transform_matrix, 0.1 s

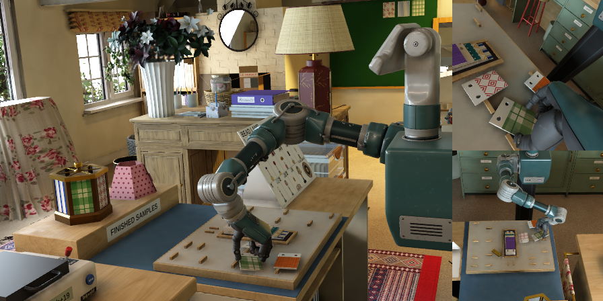R 447 37 45, 24 -14 -96, -88 -45 -16, 30, tips 15 16 124, 15 77 125, 6 43 75, -10 40 66, -21 39 59. Camera -43 1227 597, 40 -89 -21, -91 -40 -6
matrix: 0.409 -0.880 0.242 0.447 -0.883 -0.448 -0.138 0.037 0.230 -0.158 -0.960 0.045; gripper: 0.030; thumb: 0.015 0.016 0.124; index: 0.015 0.077 0.125; middle: 0.006 0.043 0.075; ring: -0.010 0.040 0.066; little: -0.021 0.039 0.059

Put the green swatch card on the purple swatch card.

matrix: 0.409 -0.880 0.243 0.447 -0.883 -0.448 -0.137 0.038 0.230 -0.158 -0.960 0.041; index: 0.015 0.078 0.125; little: -0.020 0.039 0.059
